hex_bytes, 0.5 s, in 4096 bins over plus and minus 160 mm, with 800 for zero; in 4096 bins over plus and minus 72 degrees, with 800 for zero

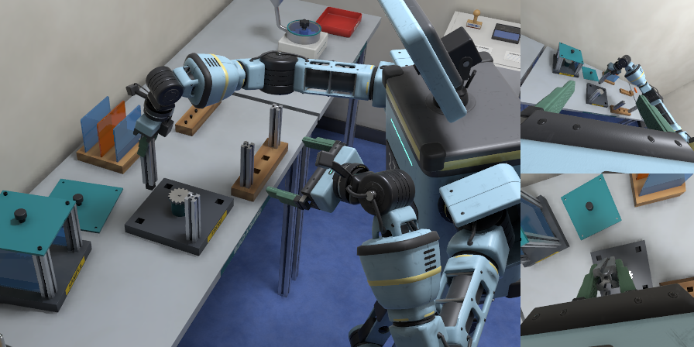R -255 1084 1466, -28 95 12, 39 0 92, 30. L 83 795 1027, -69 29 66, 54 -39 74, 110. Base. Camera 1325, 2 62 78, 100 -3 0

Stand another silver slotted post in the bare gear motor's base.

7995E8AB87F880F7FEFFC800800800800800800000800800800
